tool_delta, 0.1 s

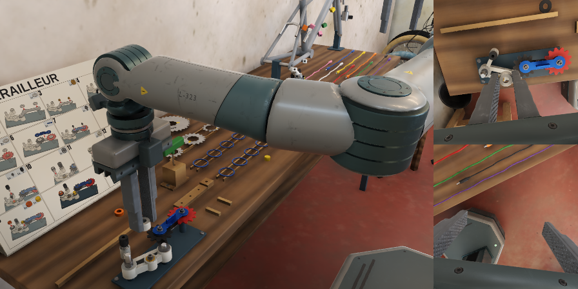R 663 314 1523, 0 100 0, 93 0 38, 128. L -127 438 565, 1 100 1, 55 -1 84, 22. Base. Camera 1323, 0 46 89, 100 0 0

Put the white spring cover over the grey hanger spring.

R500500500500500500500 L501460513501500501496 B500500500
